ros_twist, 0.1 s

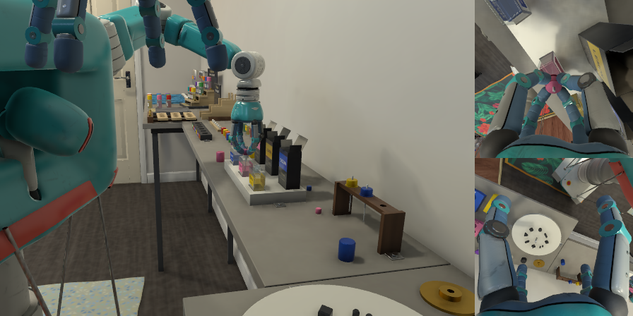R 294 -141 324, 0 0 -100, 0 100 0, 126, tips 0 -73 123, 72 0 123, 0 72 123, -72 0 123. L 307 530 95, 0 0 -100, 80 60 0, 15, tips 0 14 123, 14 0 122, 0 -15 122, -14 0 122. Base. Camera 424 -423 321, -14 96 -25, 99 15 1

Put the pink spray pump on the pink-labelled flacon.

right_twist: {linear: {x: 0.000, y: 0.000, z: 0.000}, angular: {x: 0.00, y: 0.00, z: 0.00}}
right_gripper: {position: 0.126}
right_thumb: {thumb_x: 0.000, thumb_y: 0.000, thumb_z: 0.000}
right_index: {index_x: 0.000, index_y: 0.000, index_z: 0.000}
right_middle: {middle_x: 0.000, middle_y: 0.000, middle_z: 0.000}
right_ring: {ring_x: 0.000, ring_y: 0.000, ring_z: 0.000}
left_twist: {linear: {x: -0.006, y: 0.006, z: 0.030}, angular: {x: 0.00, y: 0.00, z: 0.00}}
left_gripper: {position: 0.000}
left_thumb: {thumb_x: 0.000, thumb_y: 0.000, thumb_z: 0.000}
left_index: {index_x: 0.000, index_y: 0.000, index_z: 0.000}
left_middle: {middle_x: 0.000, middle_y: 0.000, middle_z: 0.000}
left_ring: {ring_x: 0.000, ring_y: 0.000, ring_z: 0.000}
cmd_vel: {linear: {x: 0.000, y: 0.000}, angular: {z: 0.00}}
